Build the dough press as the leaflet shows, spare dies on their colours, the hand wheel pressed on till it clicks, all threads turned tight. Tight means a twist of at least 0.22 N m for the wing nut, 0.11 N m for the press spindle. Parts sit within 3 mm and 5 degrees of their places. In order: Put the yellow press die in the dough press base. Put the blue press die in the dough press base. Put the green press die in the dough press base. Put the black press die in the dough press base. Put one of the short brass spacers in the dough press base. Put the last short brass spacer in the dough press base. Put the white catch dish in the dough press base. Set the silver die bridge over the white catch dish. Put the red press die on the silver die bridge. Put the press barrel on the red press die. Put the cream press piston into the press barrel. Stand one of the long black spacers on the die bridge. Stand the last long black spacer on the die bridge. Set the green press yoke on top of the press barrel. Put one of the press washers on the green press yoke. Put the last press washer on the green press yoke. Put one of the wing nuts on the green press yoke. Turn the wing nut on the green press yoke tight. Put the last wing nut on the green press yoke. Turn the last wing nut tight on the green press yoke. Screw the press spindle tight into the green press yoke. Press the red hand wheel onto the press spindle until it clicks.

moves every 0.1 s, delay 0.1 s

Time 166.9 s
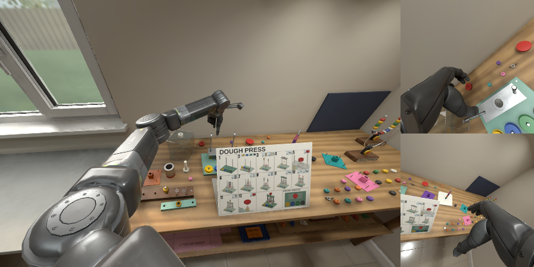C537 R631536311500600500542500591096t515488623i521606624m504606625r487607622l472604602e619527220 L524609409496599489499489401069t515496624i524411626m506411626r490460566l478461559e460568346 E540536

L467486537507513506500
L466495537507513506500
L470513532506512505500
L475530527505510504500
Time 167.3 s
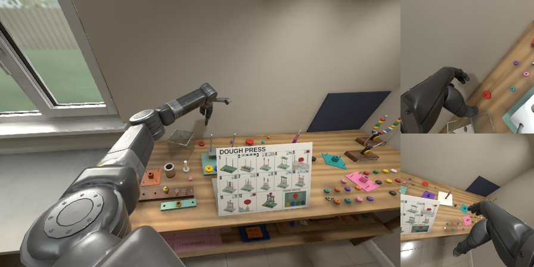C537 R631536311500600500542500591096t515488623i521606624m504606625r487607622l472604602e619527220 L510605425487599499482496402069t515496624i524411626m506411626r490460566l478461559e456564346 E540536

L485543516504506503500
L493550507e503518497
L499553501501501500500e506519497
L500554499
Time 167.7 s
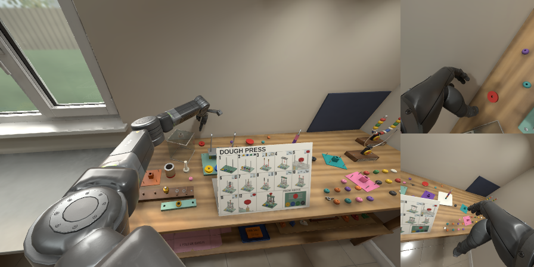C537 R631536311500600500542500591096t515488623i521606624m504606625r487607622l472604602e619527220 L505620431483599504475499403069t515496624i524411626m506411626r490460566l478461559e455570345 E540536

L500552498
L500549498
L500540498
L500529498
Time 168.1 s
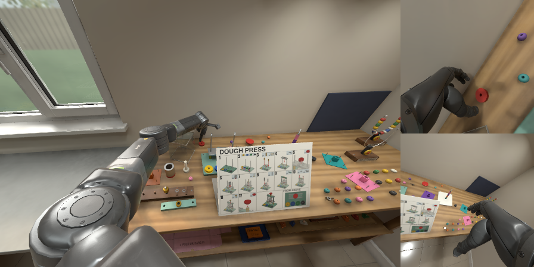C537 R631536311500600500542500591096t515488623i521606624m504606625r487607622l472604602e619527220 L504644431484599504475499403069t515496624i524411626m506411626r490460566l478461559e460579343 E540536

L500515498
hold
L500498499
hold
hold
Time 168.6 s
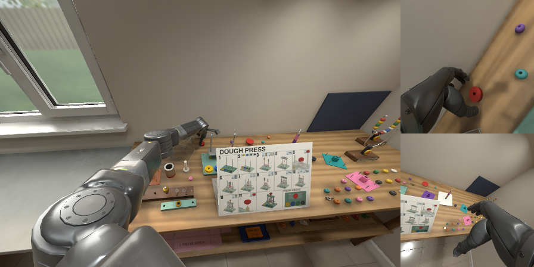C537 R631536311500600500542500591096t515488623i521606624m504606625r487607622l472604602e619527220 L504651431484599504475500403069t515496624i524411626m506411626r490460566l478461559e463583342 E540536

hold
Lt500498500i500501500m500502500
L500500498t500495500i500505500m500505500
L500505498501500501500t500495500
L500510498t500495500i500505500m500505500
L500513498t500498500i499501500m500502499
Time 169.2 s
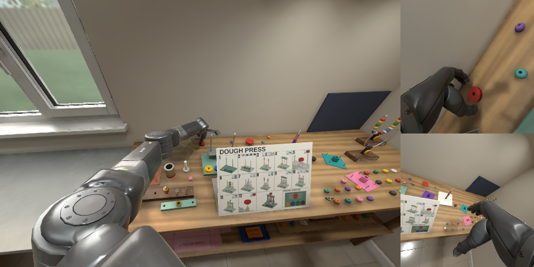C537 R631536311500600500542500591096t515488623i521606624m504606625r487607622l472604602e619527220 L504652431483598505475500403060t515491624i524416625m506416626r490460566l478461559e463583342 E540536

L500512498t500488500i499506500m500506499r500500499l501500499
L500507498t500499500i500501500m500501500r500500501l501500500
L500501498t500489499i500506499m500506499r500500499l500500499
Lt500504500i500499500m500498500r500500501l500500501
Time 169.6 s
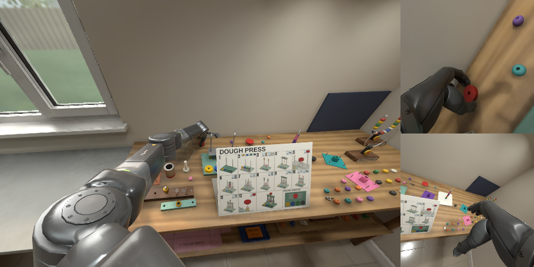C537 R631536311500600500542500591096t515488623i521606624m504606625r487607622l472604602e619527220 L504657431483598505475500403050t515485624i523420625m506420625r490460566l479461559e466585341 E540536

Li500498500
hold
Lt500495500i500505500m500504500
Lt500495500i500505500
